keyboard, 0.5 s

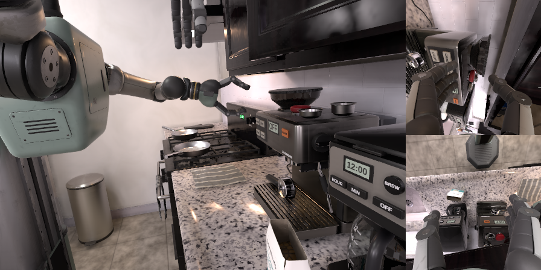R -10 -92 472, 0 100 0, -19 0 98, 126, tips 0 -75 145, 23 74 147, 0 74 147, -23 74 147. L 128 64 775, 97 24 -3, 24 -97 -1, 58, tips 0 39 145, 23 -37 146, 0 -37 146, -23 -37 147. Camera 441, -2 22 97, 100 9 0

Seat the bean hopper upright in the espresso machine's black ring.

L> a1 x1
